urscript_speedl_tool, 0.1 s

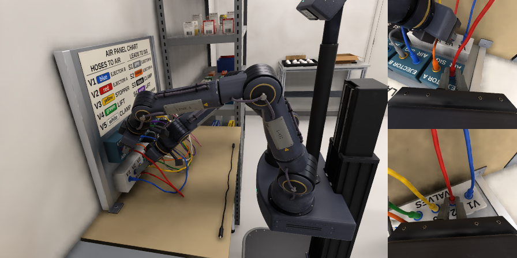R -249 508 756, -73 68 -7, -21 -31 -93, 13. L -261 377 702, -49 78 38, -22 31 -92, 13. Base. Camera 1441, -3 42 91, 100 7 0

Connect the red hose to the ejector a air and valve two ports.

speedl(in_tool([0.000, 0.000, 0.000, 0.00, 0.00, 0.00]), a=5) # right
rq_move(191) # right
speedl(in_tool([0.000, 0.000, 0.000, 0.00, 0.00, 0.00]), a=5) # left
rq_move(203) # left
set_base([0.000, 0.000, 0.00])
